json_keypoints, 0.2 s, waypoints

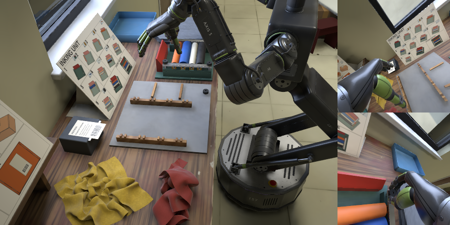R 562 -58 91, 0 0 -100, 96 -27 0, 15, tips 15 32 124, 25 61 125, 6 63 125, -10 40 63, -21 39 57. L 401 447 329, 1 0 -100, -97 -25 -1, 96, tips 15 12 123, 21 -106 124, 4 -106 125, -13 -107 122, -28 -104 102. Base. Camera 54 1219 829, 29 -68 -67, -93 -36 -5
{"right": {"points": [561.7, -58.3, 211.4, 545.1, -53.7, 91.4, 579.2, -63.1, 91.5], "thumb": [14.8, 31.9, 123.6], "index": [24.7, 61.1, 124.8], "middle": [5.9, 63.4, 125.4], "ring": [-9.7, 40.3, 63.4], "little": [-20.9, 39.4, 57.4]}, "left": {"points": [400.1, 446.5, 449.1, 344.7, 432.3, 328.6, 457.0, 461.5, 329.5], "thumb": [15.0, 12.0, 123.1], "index": [21.1, -105.6, 124.2], "middle": [4.0, -106.2, 125.3], "ring": [-12.5, -106.9, 121.5], "little": [-28.1, -104.4, 102.2]}, "base": [0.0, 0.0, 0.000]}

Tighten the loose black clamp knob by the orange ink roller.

{"right": {"points": [561.9, -59.8, 212.1, 553.7, -54.9, 92.0, 572.0, -63.9, 92.2], "thumb": [18.8, 61.9, 110.6], "index": [21.7, 46.1, 118.7], "middle": [4.9, 45.4, 116.4], "ring": [-9.8, 40.3, 61.2], "little": [-20.4, 39.4, 56.2]}, "left": {"points": [399.8, 446.7, 449.1, 344.5, 432.5, 328.7, 456.7, 461.7, 329.5]}, "base": [-0.1, 0.4, 0.000]}
